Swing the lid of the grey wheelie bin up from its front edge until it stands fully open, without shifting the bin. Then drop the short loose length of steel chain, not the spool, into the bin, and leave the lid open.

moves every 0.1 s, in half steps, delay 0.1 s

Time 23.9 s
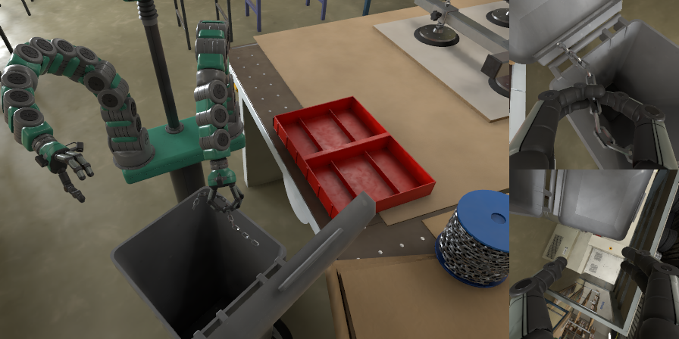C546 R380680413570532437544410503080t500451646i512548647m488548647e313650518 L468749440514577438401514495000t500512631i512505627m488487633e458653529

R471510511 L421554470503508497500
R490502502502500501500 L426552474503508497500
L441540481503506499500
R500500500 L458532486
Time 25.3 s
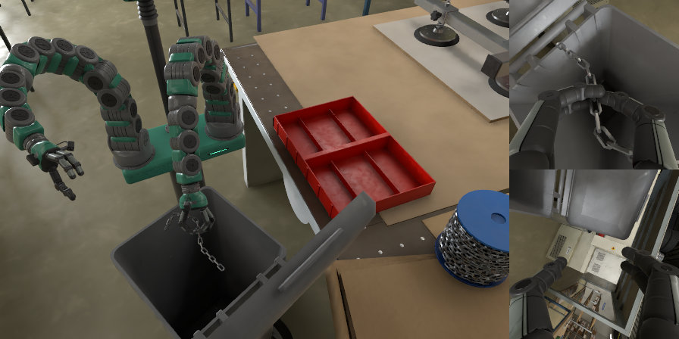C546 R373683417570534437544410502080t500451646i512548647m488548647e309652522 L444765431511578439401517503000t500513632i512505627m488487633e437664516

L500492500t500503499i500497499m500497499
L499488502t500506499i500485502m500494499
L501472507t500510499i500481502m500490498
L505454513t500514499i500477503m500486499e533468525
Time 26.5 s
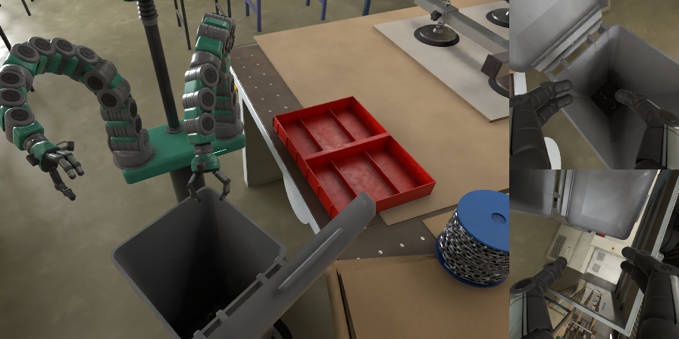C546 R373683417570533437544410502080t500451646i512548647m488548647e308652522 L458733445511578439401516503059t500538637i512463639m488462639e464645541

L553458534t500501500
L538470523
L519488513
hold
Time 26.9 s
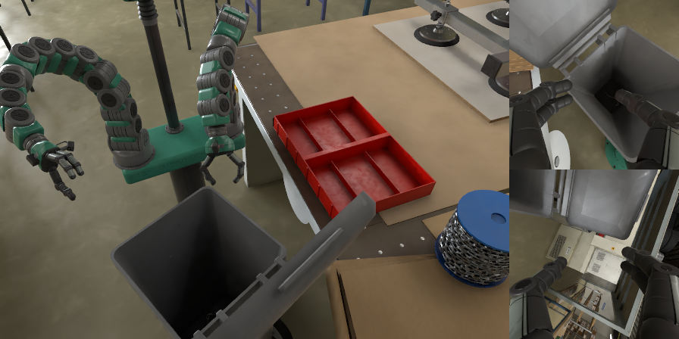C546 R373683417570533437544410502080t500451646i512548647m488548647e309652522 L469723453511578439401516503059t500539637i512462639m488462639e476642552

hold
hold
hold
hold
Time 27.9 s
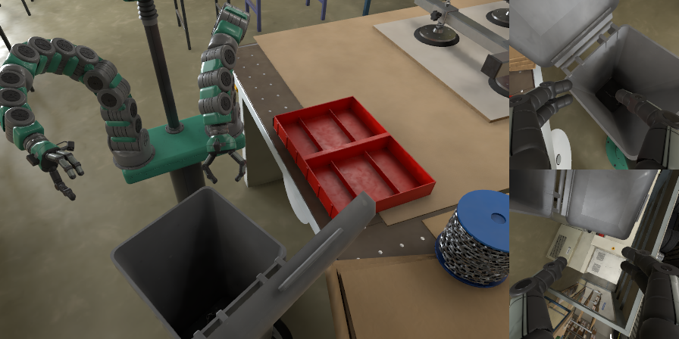C546 R373683417570534437544410502080t500451646i512548647m488548647e309652522 L470723453511578439401517503060t500539637i512462639m488462639e476642552

hold
hold
hold
hold
L502500501
done
